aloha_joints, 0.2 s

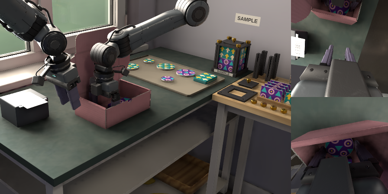R joints 6 5 -64 76 -27 -72 -1, 221 54 769, 0 0 -100, 100 1 0, 94. L joints 12 64 -71 119 -37 -34 23, 192 222 871, 1 -26 -97, -100 -1 0, 40. Torso joints 683. Base. Camera -605 844 1330, 58 -71 -40, -76 -64 4
[0.217, 1.124, -1.244, 2.077, -0.649, -0.597, 0.408, 0.43, 0.109, 0.094, -1.116, 1.326, -0.467, -1.259, -0.018, 1.00, 0.683, 0.000, 0.000, 0.000]

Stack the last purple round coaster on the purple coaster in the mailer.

[0.217, 1.125, -1.245, 2.077, -0.648, -0.597, 0.408, 0.43, 0.076, 0.104, -1.069, 1.413, -0.508, -1.330, -0.015, 1.00, 0.683, 0.000, 0.000, 0.000]
